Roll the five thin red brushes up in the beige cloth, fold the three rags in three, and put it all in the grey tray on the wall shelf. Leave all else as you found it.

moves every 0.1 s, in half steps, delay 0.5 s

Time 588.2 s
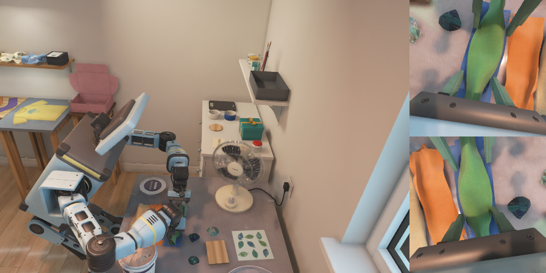C530 R479772490501594535600500497059e424717416 L483773518499593464400500503062e458723609

R500500500500500500497
L500498500500500500497
R500500500500500500497
L500500500500500500497
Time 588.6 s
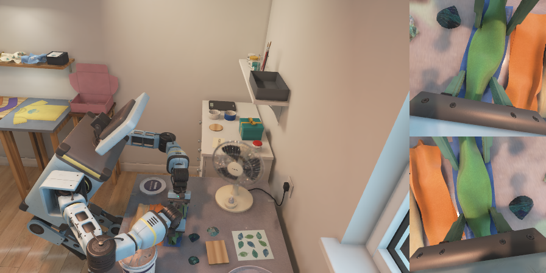C530 R479773489501593536600500497053e424717416 L483774517499593464400500503056e458724609

R500500500500500500497
L500500500500500500497
R500500500500502500497
L500500500500500500497
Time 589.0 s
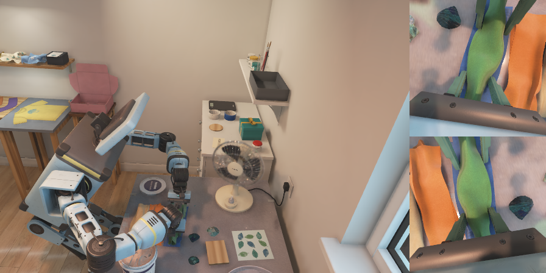C530 R479773489501593536600500497047e424717416 L483774517499593464400500503050e458724609

R500500500500500500497
L500500500500500500497
R500500500500500500497
L500500500500500500497
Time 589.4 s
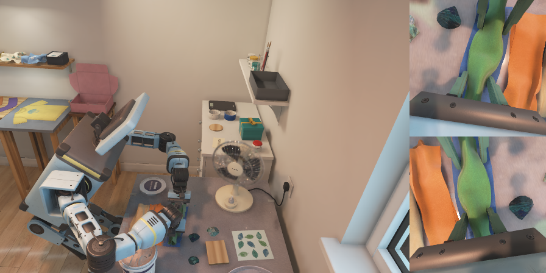C530 R479773489501593536600500497041e424717416 L483774517499593464400500503044e458724609

R500500500500500500497
L500500500500500500497
R500500500500500500497
L500500500500500500497
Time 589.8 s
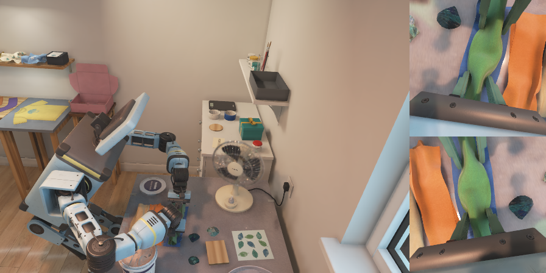C530 R479773489501593536600500496035e424717416 L483774517499593464400500503038e458724609

R500500500500500500497
L500500500500500500497
R500500500500500500497
L500500500500500500497
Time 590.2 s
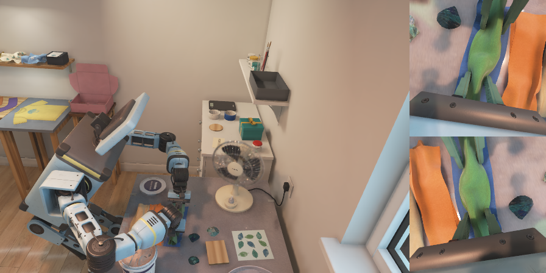C530 R479773489501593536600500496029e424717416 L483774517499593464400500503032e458724609

R500500500500500500497
L500500500500500500497
R500500500500500500497
L500500500500500500497
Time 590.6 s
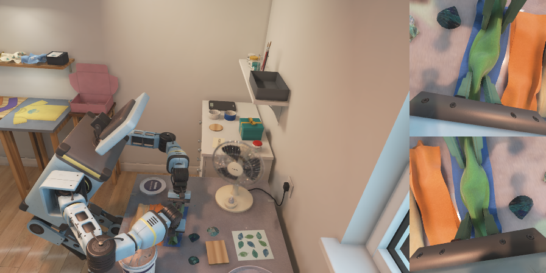C530 R479773489501593536600500496023e424717416 L483774517499593464400500503026e458724609

R500500500500500500497
L500500500500500500497
R500500500500500500497
L500500500500500500497
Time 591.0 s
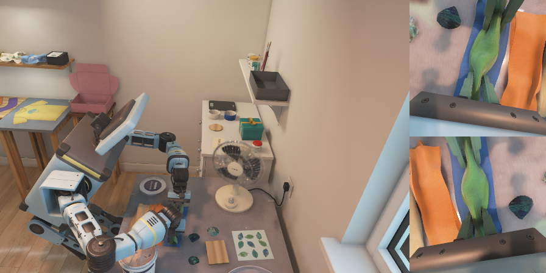C530 R479773489501593536600500496018e424717416 L483774517499593464400500503020e458724609

hold
hold
hold
hold
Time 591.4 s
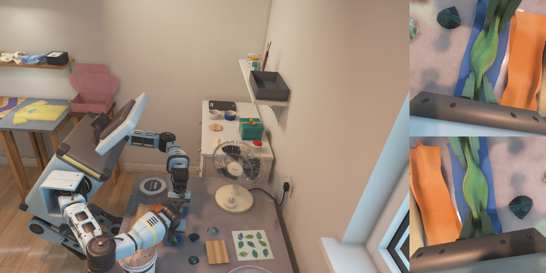C530 R479773489501593536600500496013e424717416 L483774517499593464400500503014e458724609

R500494500 L500494500
R500490500 L500490500
R500492500 L500492500
hold
hold
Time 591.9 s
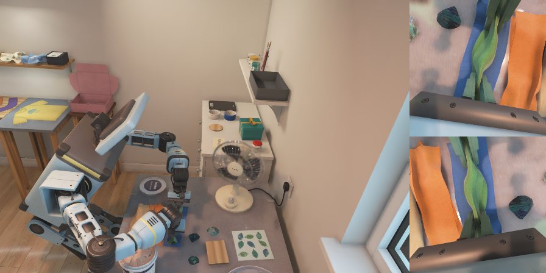C530 R479773489501593536600500496012e424717416 L483774517499593464400500503012e458724609

hold
hold
hold
hold
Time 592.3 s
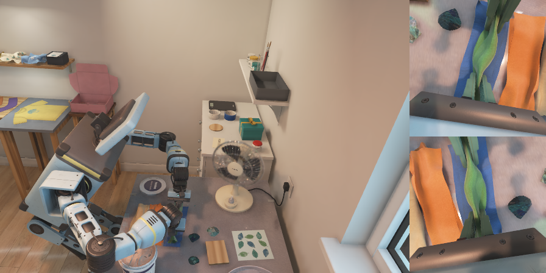C530 R479772489501593536600500496012e424716416 L483773517499593464400500503011e458723609

hold
R500496500500500500540 L500498500500500500540
R500490500500500500540 L500490500500500500540
R500474500500500500540 L500476502500500500540
R500462498500500500539 L501462506500500500540
R501456496 L500456508500500500528
R501458496 L501458506
R500474498 L499474504
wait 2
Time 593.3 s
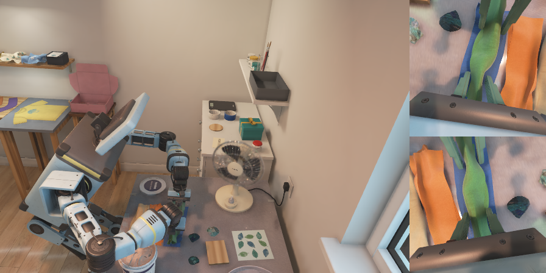C530 R479768489501593536600500496052e423715416 L483769518499593465400500503049e458721610

hold
R501500511498500500460 L502498517500500500460
R503500519494500501460 L502496533502500500460
R502500525492500500460 L504496544502500500460
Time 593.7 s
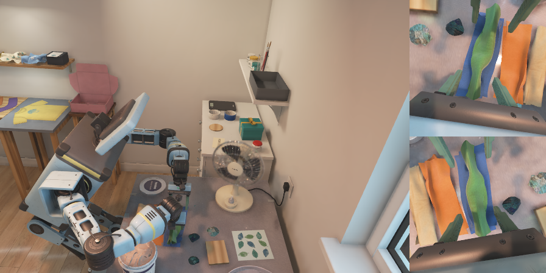C530 R479761489501593536600500496070e423713415 L482762519499593464400500503069e459718611

R502502525492500500460 L502496542502500500460
R502504525494500501500 L502496535
R504504526492500500500e525488525 L501498529504500499500
R504506526490500500500 L502500527
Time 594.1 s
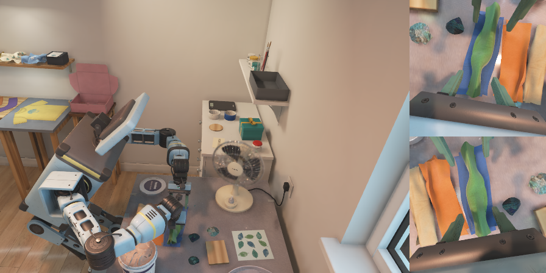C530 R480761491501594534600500496050e425712417 L483762522499594465400500503049e458717614

R504506526490500500500 L500498527504500501500
R502508525492500500500 L502498527
R502504523492500500500 L502498525502500499500
R501502515 L500500516
